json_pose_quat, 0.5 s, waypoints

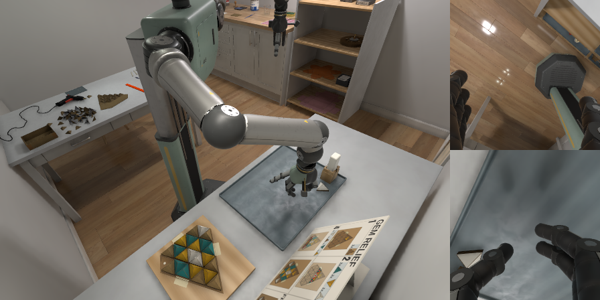R 543 -274 919, 0 14 -99, -99 -13 -2, 26, tips 0 -23 145, 23 21 147, 0 21 147, -23 103 129. L 367 423 1194, 0 0 -100, 0 -100 0, 126, tips 0 76 145, 23 -74 147, 0 -74 147, -23 -74 147. Base. Camera 465 -870 1653, -24 69 -68, 96 26 -7
{"right": {"position": [0.543, -0.274, 0.919], "rotation": [0.054, -0.751, 0.657, 0.049], "gripper": 0.026, "thumb": [0.000, -0.023, 0.145], "index": [0.023, 0.021, 0.147], "middle": [0.000, 0.021, 0.147], "ring": [-0.023, 0.103, 0.129]}, "left": {"position": [0.367, 0.423, 1.194], "rotation": [0.000, 1.000, 0.000, 0.000], "gripper": 0.126, "thumb": [0.000, 0.076, 0.145], "index": [0.023, -0.074, 0.147], "middle": [0.000, -0.074, 0.147], "ring": [-0.023, -0.074, 0.147]}, "base": [0.000, 0.000, 0.000]}

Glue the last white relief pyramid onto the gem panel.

{"right": {"position": [0.637, -0.195, 0.909], "rotation": [0.093, -0.847, 0.521, 0.049]}, "left": {"position": [0.367, 0.424, 1.193], "rotation": [0.001, 1.000, 0.000, -0.001]}}
